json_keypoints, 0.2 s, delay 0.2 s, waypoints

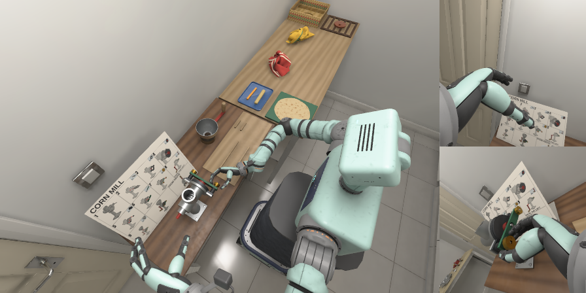R 411 148 171, 0 100 -1, 99 0 -16, 38, tips 13 14 104, 17 65 105, 3 64 105. L 370 419 515, 61 -61 -50, -77 -60 -22, 81, tips 13 10 103, 18 -89 104, 3 -89 105. Base. Camera 244 391 982, 27 -43 -86, -85 -53 0
{"right": {"points": [411.5, 27.7, 172.3, 382.6, 147.7, 175.4, 439.6, 147.8, 165.9], "thumb": [12.7, 14.0, 104.3], "index": [17.4, 64.6, 105.5], "middle": [3.2, 64.4, 105.2]}, "left": {"points": [296.3, 492.0, 575.3, 331.0, 388.7, 504.2, 408.7, 448.6, 526.3], "thumb": [12.7, 10.3, 103.3], "index": [17.8, -89.0, 104.3], "middle": [3.4, -89.5, 105.3]}, "base": [0.0, 0.0, 0.000]}

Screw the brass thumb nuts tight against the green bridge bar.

{"right": {"points": [389.9, 31.3, 197.2, 381.5, 149.6, 162.6, 437.3, 143.8, 178.7], "thumb": [12.5, 14.0, 104.3], "index": [17.5, 65.2, 105.5], "middle": [3.3, 64.9, 105.1]}, "left": {"points": [296.3, 492.3, 575.2, 330.9, 389.0, 504.0, 408.7, 448.8, 526.2]}, "base": [-0.1, 0.0, 0.000]}
